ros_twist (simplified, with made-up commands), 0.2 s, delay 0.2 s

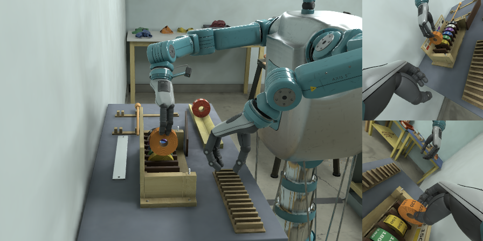R 482 157 190, 6 -1 -100, -3 100 -1, 19, tips 15 28 124, 24 62 126, 6 63 125. L 350 424 203, 0 0 -100, -88 48 0, 24, tips 15 -27 124, 24 -66 125, 6 -67 126. Base. Camera 531 1236 601, -8 -94 -34, -100 8 3

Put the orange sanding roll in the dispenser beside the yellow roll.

right_twist: {linear: {x: 0.001, y: 0.003, z: 0.000}, angular: {x: 0.00, y: 0.00, z: 0.00}}
right_gripper: {position: 0.004}
right_thumb: {thumb_x: 0.000, thumb_y: 0.000, thumb_z: 0.000}
right_index: {index_x: 0.000, index_y: 0.000, index_z: 0.000}
right_middle: {middle_x: 0.000, middle_y: 0.000, middle_z: 0.000}
left_twist: {linear: {x: 0.000, y: 0.000, z: 0.000}, angular: {x: 0.00, y: 0.00, z: 0.00}}
left_gripper: {position: 0.024}
left_thumb: {thumb_x: 0.000, thumb_y: 0.000, thumb_z: 0.000}
left_index: {index_x: 0.000, index_y: 0.000, index_z: 0.000}
left_middle: {middle_x: 0.000, middle_y: 0.000, middle_z: 0.000}
cmd_vel: {linear: {x: 0.000, y: 0.000}, angular: {z: 0.00}}
